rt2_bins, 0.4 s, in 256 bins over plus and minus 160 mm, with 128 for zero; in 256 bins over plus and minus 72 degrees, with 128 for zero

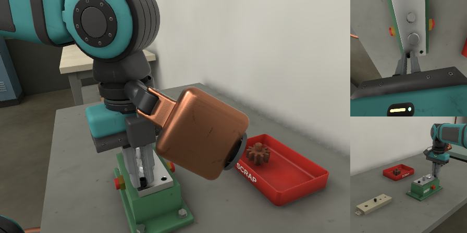R 380 -353 93, 1 0 -100, 99 -11 1, 11. Camera 279 -635 323, 47 78 -42, 84 -54 -7

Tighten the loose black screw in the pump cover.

0 128 128 128 128 127 47 255
